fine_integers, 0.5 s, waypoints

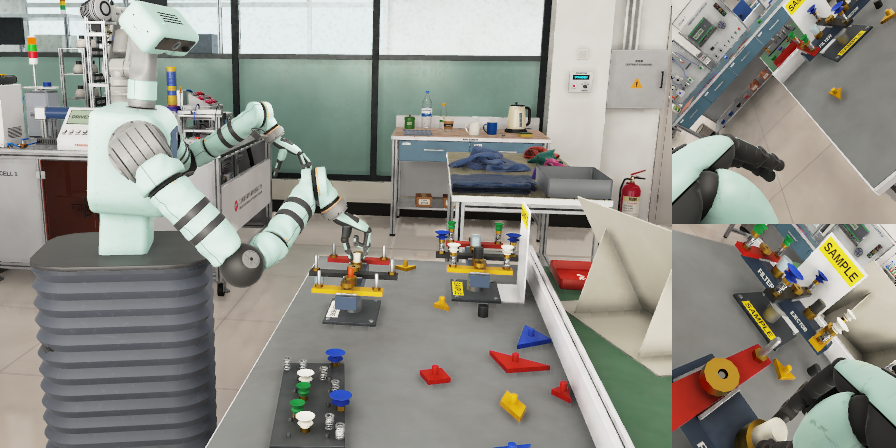R 518 -86 922, 1 0 -100, 99 -10 1, 6, tips 14 27 104, 13 52 105, 6 38 52. L 400 412 1038, 0 0 -100, -98 17 0, 81, tips 13 10 103, 18 -89 104, 3 -90 105. Base. Camera 252 -1683 1382, 13 96 -23, 99 -13 1
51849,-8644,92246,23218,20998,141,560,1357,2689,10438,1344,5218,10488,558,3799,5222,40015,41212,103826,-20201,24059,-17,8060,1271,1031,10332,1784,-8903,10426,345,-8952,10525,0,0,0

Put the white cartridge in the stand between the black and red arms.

51859,-8654,92224,23218,21108,17,1771,1346,1548,10456,1345,6352,10497,558,3699,5622,40086,41222,103799,-20240,24108,11,8060,1271,1031,10332,1784,-8903,10426,344,-8952,10525,-5,-6,0
